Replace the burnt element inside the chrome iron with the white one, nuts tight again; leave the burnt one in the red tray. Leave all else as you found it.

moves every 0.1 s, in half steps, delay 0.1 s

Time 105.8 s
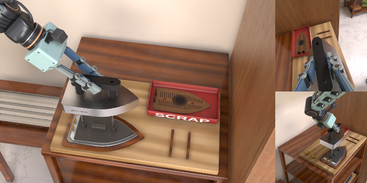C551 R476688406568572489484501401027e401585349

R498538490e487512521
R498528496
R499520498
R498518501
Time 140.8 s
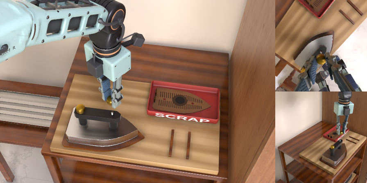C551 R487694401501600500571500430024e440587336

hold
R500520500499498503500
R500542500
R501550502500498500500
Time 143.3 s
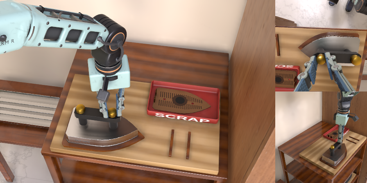C551 R487708401500600500400500498024e435591348

R500504500498620501500
R500504500498618501500
R500504500500618500500e473508527
R500504500500620500500
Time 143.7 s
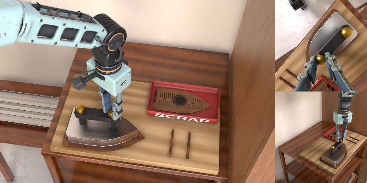C551 R487708401500600500435500576024e431591352

R500504500500618500500
R500504500500620500500
R500504500498620501500
R500504500498618501500
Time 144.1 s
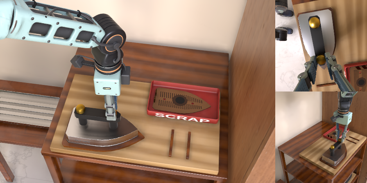C551 R487708401500600501519499598024e425593358

R500504500498618501500
R500504500497618499500
R500504500497618499500
R500504500498620501500
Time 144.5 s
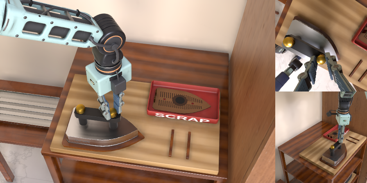C551 R487708401500600500593500536024e418597364

R500504500500618500500
R500504500500618500500e470528537
R500504500500620500500
R500504500498620501500
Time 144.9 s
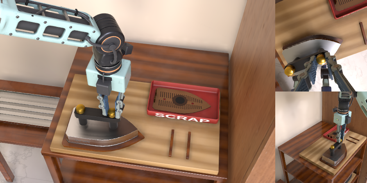C551 R487708401500600500592500461024e414600369

R500504500498608501500
R500504500500570500500
hold
hold
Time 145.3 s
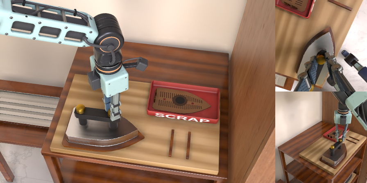C551 R487708401500600500542500409024e410605375

hold
R500504500500500500510
R500504500500500500506
hold
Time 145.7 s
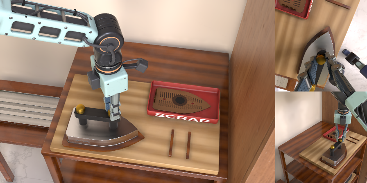C551 R487709401500600500540500408031e410606375

hold
R500498500500474500532
R500500500500426500500
R500500500500394500500
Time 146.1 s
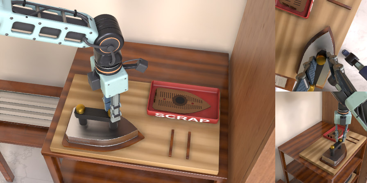C551 R487709401500600500547500412032e410605375

R500498500500386500500
R501498502500382500500
R500500500500380500500
R500500500500384500500
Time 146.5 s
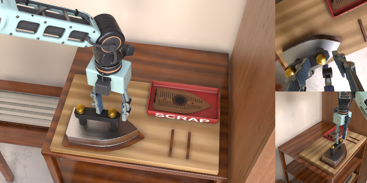C551 R487709401500600500597500477062e415599368

R500500500501386502500
R500498500501384502500
R500498500500384500500e520488476
R498500501500384500500
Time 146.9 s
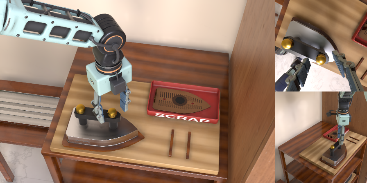C551 R487709401500600500579500561062e421595362

R498500501501384502500
R502500499501384502500
R502500499500382500500
R500500500500382500500
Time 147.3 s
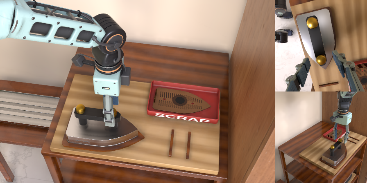C551 R487709401500600500502500600062e426593357

R500500500500386500500
R500500500501386502500
R498500501501382502500
R500500500500384500500
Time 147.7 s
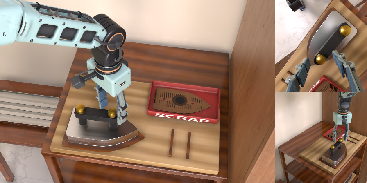C551 R487709401500600500423500564062e432592352

R499500498500382500500
R500500500500382500500e516496486
R500498500500382500500
R498500501501384502500
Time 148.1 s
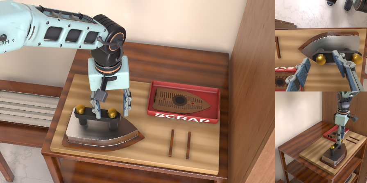C551 R487709401501600500402500481062e436591348

R502500499501386502500
R502500499500384500500
R500500500500382500500
R500500500500384500500
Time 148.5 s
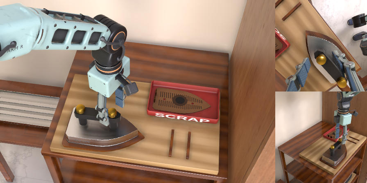C551 R487708401500600500454500411062e441591344

R500500500500382500500
R500500500500384500460
R500500500501384502460
R500500500501410502460
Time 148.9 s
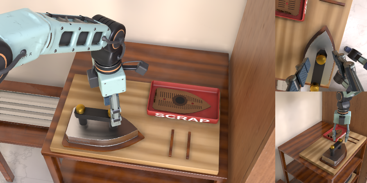C551 R487708401501600499540499408062e445591340

R500500500500458500460
R500500500500490500470
hold
R500500500
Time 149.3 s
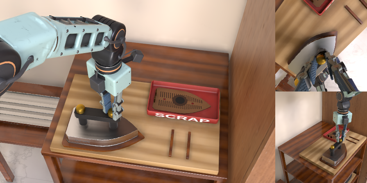C551 R487708401500600499574499432024e448592338

hold
hold
R500500500500550500500
R500500500500600500500
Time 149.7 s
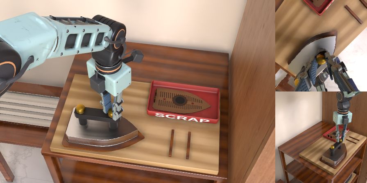C551 R487708401500600499573499432023e448592338

R500500500500614500500
R500500500500614500500e470496522
R500500500499618498500
R500500500499618498500
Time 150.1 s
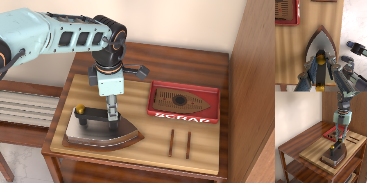C551 R487708401500600500501500400023e443591342

R500500500500618500500
R500500500500618500500
R500500500500618500500
R500500500500618500500
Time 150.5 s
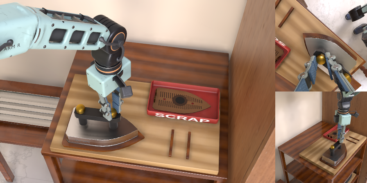C551 R487708401500600500423500436023e438591346

R500502500498616501500
R500502500498618501500
R500502500498618501500
R500502500500616500500
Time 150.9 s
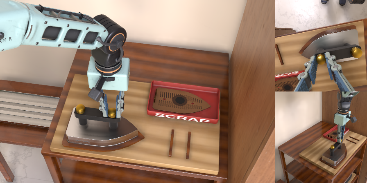C551 R487709401500600500405500531023e433591351

R500502500500618500500
R500502500500616500500
R500502500498616501500
R500502500498616501500
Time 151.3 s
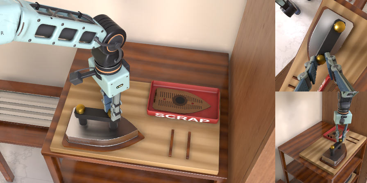C551 R487709401500600500455500589023e429592354

R500502500500618500500
R500502500499618498500e469512529
R500502500499616498500
R500502500497614499500
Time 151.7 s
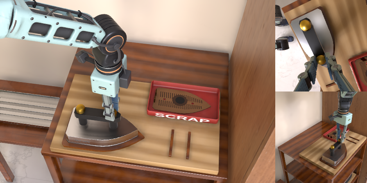C551 R487709401500600500542500591023e424594359

R500502500498616501500
R500502500500618500500
R500502500498618501500
R500502500498618501500
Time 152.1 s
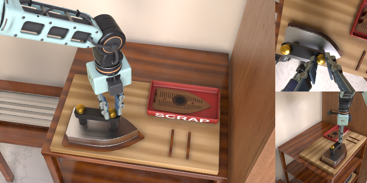C551 R487709401500600501597500526023e418597365

R500502500497618499500
R500502500498616501500
R500502500500618500500e472532536
R500502500500610500500
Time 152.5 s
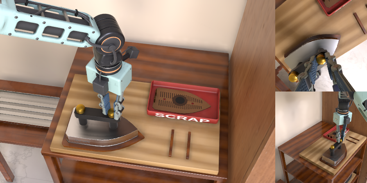C551 R487709401500600500581500441023e413602371

R500502500498566501500
R500502500498524501500
hold
hold
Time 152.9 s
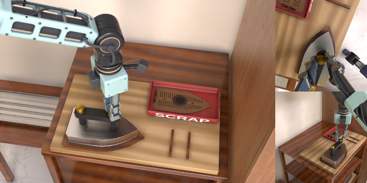C551 R487709401500600500540500408023e409606376

R500502500499498498510
R500502500499498498507
hold
R502500499500500500500
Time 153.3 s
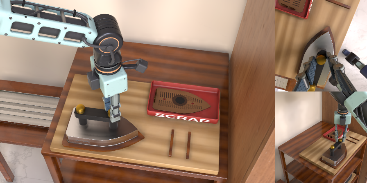C551 R487709401500600500540500408030e409606376

R502500499500492500532
R500500500500450500500
R500498500500406500500
R500500500500388500500
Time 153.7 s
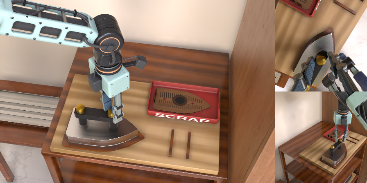C551 R487709401500600500563500422045e410605374

R500500500500386500500
R500500500500382500500
R500498500501380502500
R500498500501382502500
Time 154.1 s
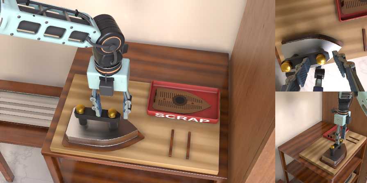C551 R487709401500600500600500499062e416599368

R500500500500384500500
R500500500500384500500
R500500500500384500500
R500500500500384500500
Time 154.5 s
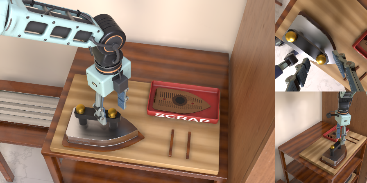C551 R487709401500600500564500577062e422595362

R498500501500382500500
R500500500501382502500e520494480
R500500500501382502500
R500500500500384500500
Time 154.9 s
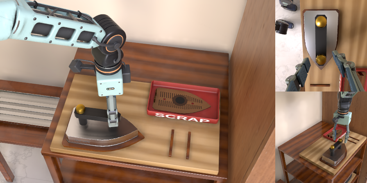C551 R487709401500600500479500598062e427593357

R500500500500386500500
R500500500500384500500
R500500500500382500500
R500500500500384500500
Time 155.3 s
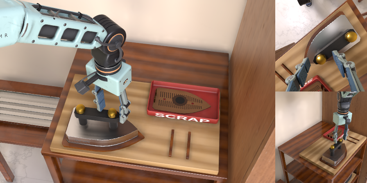C551 R487709401501600500411501546062e432591352

R500500500500384500500
R500500500501384502500
R500500500501384502500
R500500500500384500500
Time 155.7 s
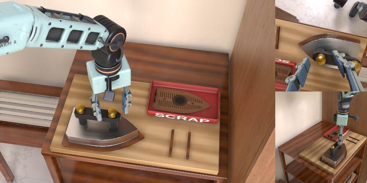C551 R487709401500600500409500459062e437591347

R500498500500384500500
R500498500500384500500
R500500500500382500500
R500502500500384500500e516502486
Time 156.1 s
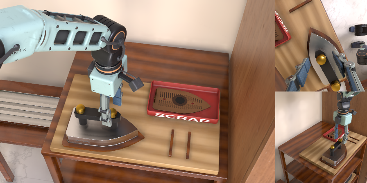C551 R487709401500600500475500403062e442591343

R500500500500386500460
R500500500501382502460
R500500500501392502460
R500500500500434500462
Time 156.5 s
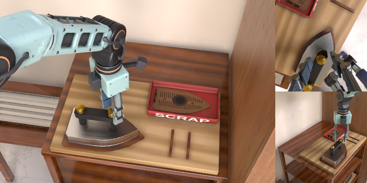C551 R487709401500600500559500419045e446592340

R500500500500478500500
R500500500500496500500
hold
hold
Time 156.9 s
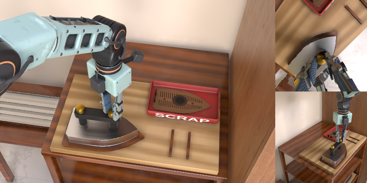C551 R487709401500600500573500432024e448592339

hold
R500500500500550500500
R500500500500600500500
R500500500500616500500
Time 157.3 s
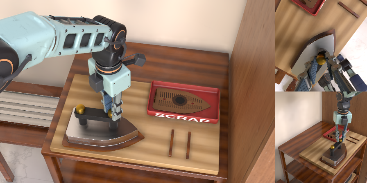C551 R487709401500600500543500410024e446592340

R500500500500616500500
R500500500500616500500
R498500501499618498500
R498502501499618498500
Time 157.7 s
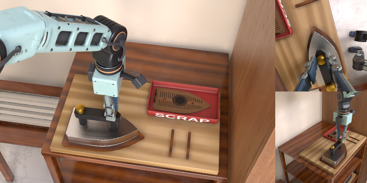C551 R487709401500600500468500405024e442591343

R500502500500618500500
R500502500500616500500
R500502500500616500500
R500502500500618500500
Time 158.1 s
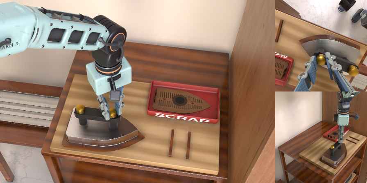C551 R487709401500600500406500465024e438591347

R501502502500618500500e475504527
R501502502500616500500
R501502502500618500500
R501502502500620500500
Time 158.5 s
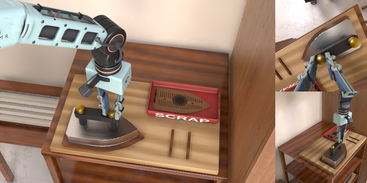C551 R487709401500600500414500551024e432591351

R501502502500618500500
R501502502500616500500
R500502500500618500500
R502502499500618500500
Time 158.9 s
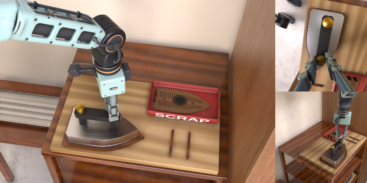C551 R487709401500600500486500599024e428592356

R502502499500618500500
R502502499500618500500
R502502499500616500500
R502502499498618501500
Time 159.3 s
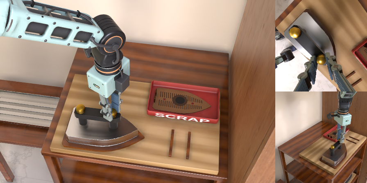C551 R487709401500600500568500573024e423594360

R502502499498616501500e471522533
R502502499498618501500
R500502500497616499500
R500502500497618499500
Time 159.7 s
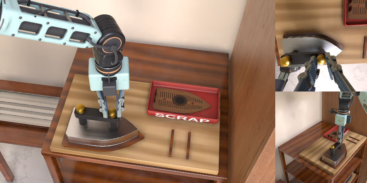C551 R487709401500600500600500493024e417598367

R500502500500620500500
R500502500500618500500
R499502498498610501500
R500502500497570499500
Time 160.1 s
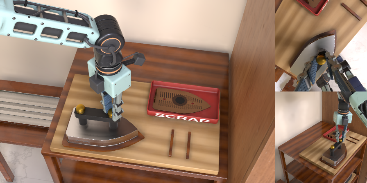C551 R487709401500600501558501419024e412604373

R500502500499526498500
hold
hold
R500502500501502502513
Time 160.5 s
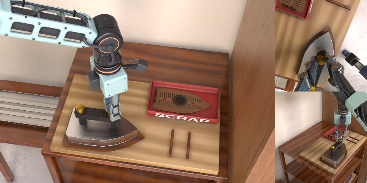C551 R487709401501600500541500409023e409606375

hold
R500500500500502500500
hold
R500498500500502500509
